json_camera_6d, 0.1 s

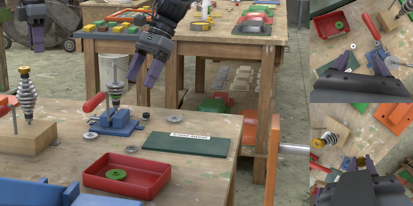R -333 -159 1310, 0 94 33, -47 -29 83, 27. L -39 -62 1210, -40 92 1, -59 -26 77, 70. Base. Camera 513, 0 -94 -33
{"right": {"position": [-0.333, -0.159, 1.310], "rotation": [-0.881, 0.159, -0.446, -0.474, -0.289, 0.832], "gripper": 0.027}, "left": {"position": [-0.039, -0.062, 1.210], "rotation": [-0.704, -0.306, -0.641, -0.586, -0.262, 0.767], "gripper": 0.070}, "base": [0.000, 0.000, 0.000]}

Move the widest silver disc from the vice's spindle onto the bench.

{"right": {"position": [-0.333, -0.159, 1.310], "rotation": [-0.880, 0.159, -0.447, -0.474, -0.289, 0.832], "gripper": 0.000}, "left": {"position": [-0.048, -0.082, 1.261], "rotation": [-0.716, -0.308, -0.626, -0.564, -0.273, 0.779], "gripper": 0.070}, "base": [0.000, 0.000, 0.000]}
